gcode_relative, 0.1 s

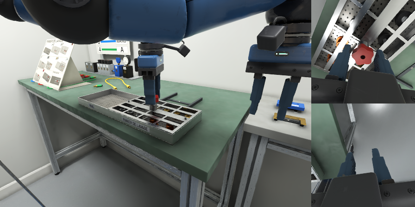R 491 -486 96, -1 0 -100, 2 -100 0, 34. L 466 -208 73, 1 0 -100, 91 42 0, 47. Base. Camera 131 -497 224, 72 60 -36, 64 -77 -2

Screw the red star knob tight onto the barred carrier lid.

T2 G91 G1 X0.0 Y0.0 Z0.0 A0.1 B0.0 C0.2 S6.7
